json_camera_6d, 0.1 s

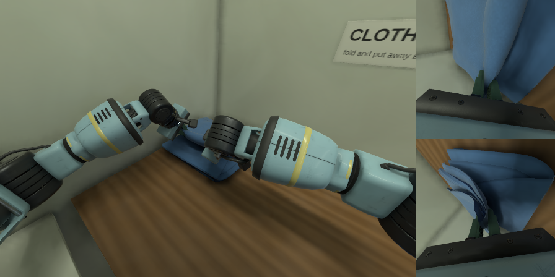R 26 23 544, -4 13 99, -52 85 -13, 11. L -92 -26 630, 23 29 93, -51 85 -14, 8. Base. Head 14 33. Camera 397, 0 -84 -54
{"right": {"position": [0.026, 0.023, 0.544], "rotation": [0.856, 0.516, -0.036, -0.516, 0.846, -0.132], "gripper": 0.011}, "left": {"position": [-0.092, -0.026, 0.630], "rotation": [0.828, 0.445, -0.342, -0.513, 0.848, -0.137], "gripper": 0.008}, "base": [0.000, 0.000, 0.000], "head": [0.245, 0.575]}

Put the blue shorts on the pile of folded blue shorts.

{"right": {"position": [0.018, 0.038, 0.542], "rotation": [0.844, 0.535, -0.036, -0.532, 0.827, -0.182], "gripper": 0.007}, "left": {"position": [-0.101, -0.011, 0.628], "rotation": [0.819, 0.460, -0.342, -0.539, 0.821, -0.186], "gripper": 0.006}, "base": [0.000, 0.000, 0.000], "head": [0.245, 0.575]}
